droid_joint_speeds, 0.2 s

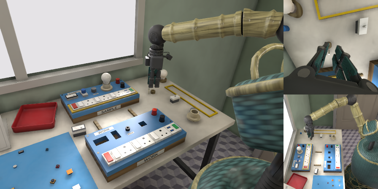R joints 151 14 42 94 -30 -74 145, 696 -19 66, 0 0 -100, -98 21 0, 23. Torso joints 223. Camera -81 334 509, 80 -30 -52, -32 -94 5

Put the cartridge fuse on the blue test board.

[-0.02, -0.01, -0.03, 0.03, -0.01, 0.06, 0.00, 0.80, 0.000]
